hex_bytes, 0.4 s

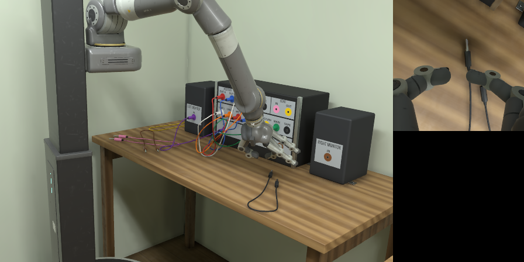R 260 516 1530, 27 87 42, 91 -10 -39, 22, tips 0 -24 158, 30 125 157, 0 22 160, -30 125 157. Camera 599, 1 27 96, 100 -3 0

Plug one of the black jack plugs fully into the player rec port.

6B299084E81A7F5796DB8800800800800800800800800800800800800
